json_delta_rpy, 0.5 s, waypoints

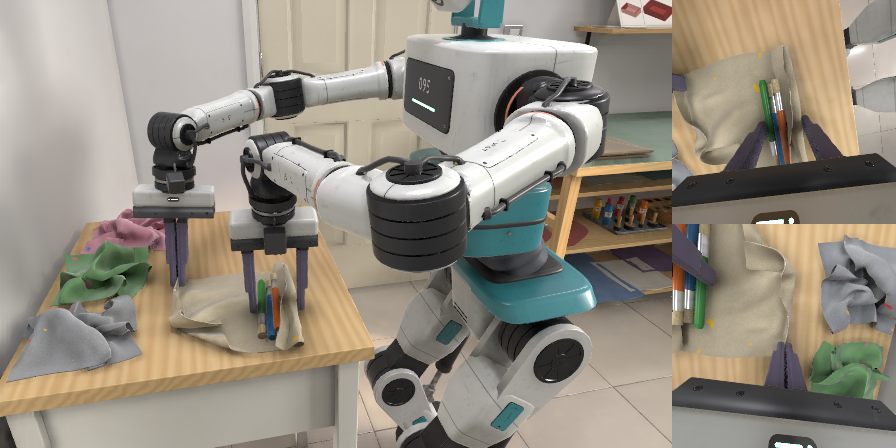R 584 -11 819, 8 11 -99, 100 -4 8, 2. L 419 99 818, 0 -10 -99, -100 6 -1, 66. Base. Camera 470 790 1270, -19 -89 -41, -98 21 0

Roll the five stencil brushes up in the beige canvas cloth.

{"right": {"position": {"x": 0.1, "y": 0.0, "z": -0.8}, "grip": 0.04}, "left": {"position": {"x": -1.1, "y": 0.3, "z": -0.9}, "grip": 0.46}, "base": {"forward": -0.1, "left": 0.0, "turn_left": 0.0}}
